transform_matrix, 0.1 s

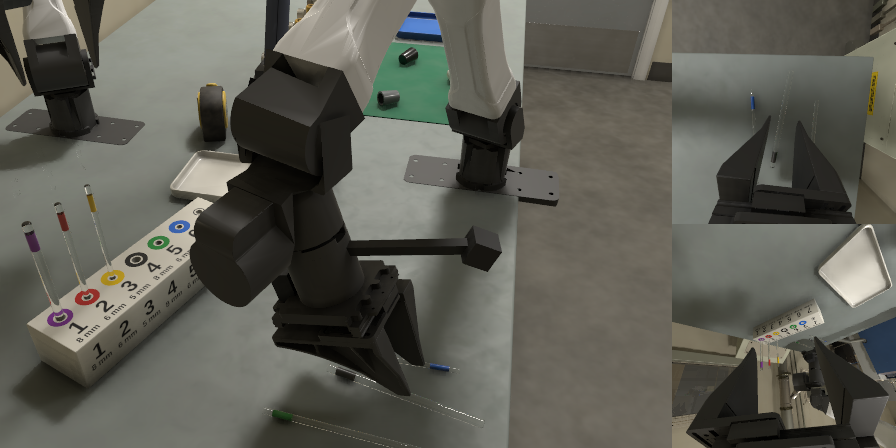R 240 -163 190, 36 41 -84, -77 64 -1, 75. L 441 257 41, 7 34 -94, 98 -20 1, 34. Camera 823 287 491, -77 -19 -61, -23 97 0
right matrix: -0.532 -0.767 0.358 0.240 -0.650 0.641 0.409 -0.163 -0.543 -0.015 -0.840 0.190; gripper: 0.075
left matrix: 0.181 0.981 0.075 0.441 0.921 -0.196 0.335 0.257 0.344 0.008 -0.939 0.041; gripper: 0.034

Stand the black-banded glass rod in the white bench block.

right matrix: -0.532 -0.768 0.358 0.240 -0.650 0.641 0.409 -0.163 -0.543 -0.015 -0.840 0.190
left matrix: 0.183 0.981 0.071 0.442 0.919 -0.196 0.341 0.258 0.348 0.003 -0.937 0.039
